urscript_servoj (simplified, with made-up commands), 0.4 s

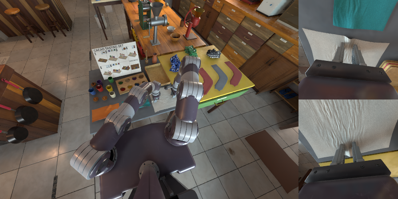R joints 29 62 16 85 -1 18 63, 425 -394 13, 0 0 -100, 100 -3 0, 26. L joints -47 91 -10 53 0 46 -45, 431 -206 13, 0 0 -100, 100 -3 0, 27. Torso joints 827. Base. Camera 4 -22 845, 47 -14 -87, -30 -96 0
right: servoj([0.5095, 1.0811, 0.2745, 1.4773, -0.0088, 0.3079, 1.1026])
right: rq_move(185)
left: servoj([-0.8164, 1.5868, -0.1795, 0.9262, 0.0001, 0.8069, -0.7851])
left: rq_move(182)
set_torso([0.827])
set_base([0.000, 0.000, 0.0000])

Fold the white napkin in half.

right: servoj([0.5086, 1.0876, 0.2762, 1.4730, -0.0069, 0.3002, 1.1015])
right: rq_move(217)
left: servoj([-0.8164, 1.5926, -0.1786, 0.9215, -0.0001, 0.8059, -0.7850])
left: rq_move(217)
set_base([0.000, 0.000, 0.0002])
